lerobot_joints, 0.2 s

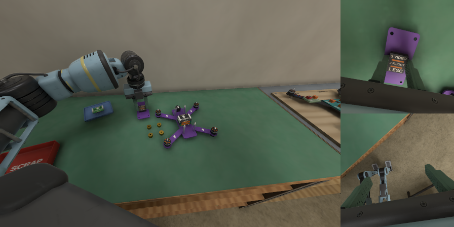R joints 27 122 29 122 128 -90 42, 365 -339 206, 0 0 -100, 0 -100 0, 110. L joints 119 47 -82 89 -92 96 -103, 571 294 25, -1 0 -100, 58 -82 0, 34. Torso joints 328. Base. Head 19 44. Camera 217 27 383, 68 24 -69, 33 -95 0
{"right_j1.pos": 27.0, "right_j2.pos": 122.0, "right_j3.pos": 29.0, "right_j4.pos": 122.1, "right_j5.pos": 128.3, "right_j6.pos": -89.9, "right_j7.pos": 41.9, "right_grip.pos": 100, "left_j1.pos": 119.4, "left_j2.pos": 47.2, "left_j3.pos": -81.9, "left_j4.pos": 89.3, "left_j5.pos": -91.7, "left_j6.pos": 96.1, "left_j7.pos": -102.8, "left_grip.pos": 31, "t1.pos": 328.5, "forward.pos": 0.0, "left.pos": 0.0, "turn_left.pos": 0.0, "pan.pos": 19.0, "tilt.pos": 43.6}

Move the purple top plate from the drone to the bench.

{"right_j1.pos": 27.0, "right_j2.pos": 122.0, "right_j3.pos": 29.0, "right_j4.pos": 122.1, "right_j5.pos": 128.3, "right_j6.pos": -89.8, "right_j7.pos": 41.9, "right_grip.pos": 100, "left_j1.pos": 119.0, "left_j2.pos": 47.3, "left_j3.pos": -82.0, "left_j4.pos": 89.4, "left_j5.pos": -91.9, "left_j6.pos": 95.6, "left_j7.pos": -102.8, "left_grip.pos": 29, "t1.pos": 328.5, "forward.pos": -0.1, "left.pos": 0.0, "turn_left.pos": 0.0, "pan.pos": 19.0, "tilt.pos": 43.6}
